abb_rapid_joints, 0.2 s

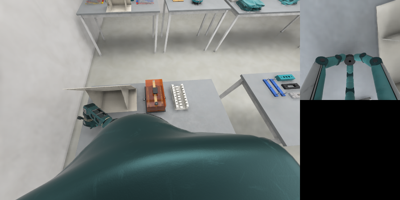R joints -39 29 52 36 -76 89, 409 337 841, 8 -4 -100, 53 -85 7, 23, tips 0 -21 152, 17 10 152, -16 9 152. Torso joints 799. Base. Camera 91 -16 1674, 44 -13 -89, -28 -96 0
MoveAbsJ [-39.3,29.1,51.8,36.3,-76.1,88.9], vmax, fine, tool0;
g_MoveTo 23.3;
Set_thumb [0.0,-21.2,151.9];
Set_index [17.2,9.9,152.3];
Set_middle [-16.3,9.4,152.4];
Set_torso [798.9];
Set_base [0.0,0.0,0.0];

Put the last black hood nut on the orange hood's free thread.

MoveAbsJ [-33.6,21.1,65.7,34.9,-90.8,68.6], vmax, fine, tool0;
g_MoveTo 8.4;
Set_thumb [0.0,-11.5,147.5];
Set_index [3.1,1.5,144.8];
Set_middle [-2.3,1.0,145.1];
Set_base [0.1,0.0,0.0];
